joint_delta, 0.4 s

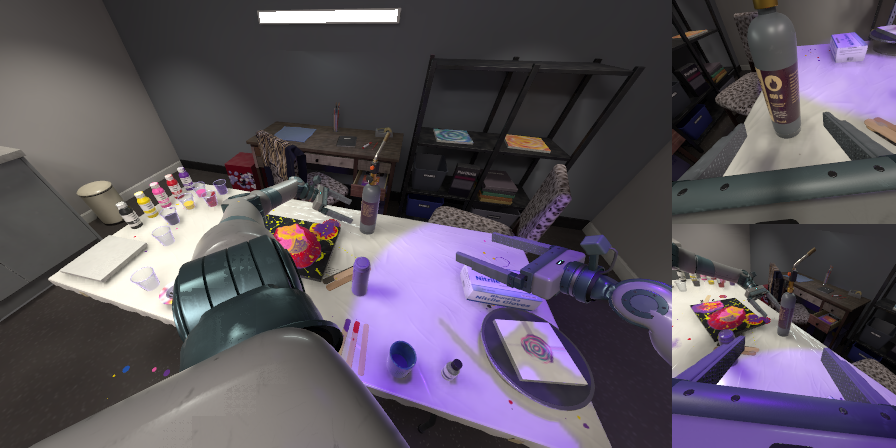R joints 70 14 -76 91 -84 36 -29, 599 243 320, 0 92 -39, 100 0 1, 128. L joints 1 66 -3 46 140 -64 83, 533 753 116, 77 -43 -47, -49 -87 0, 128. Torso joints 745. Camera 96 78 738, 36 66 -66, 88 -48 0

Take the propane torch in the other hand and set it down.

R500500500499501500499500 L577468455487456518515500
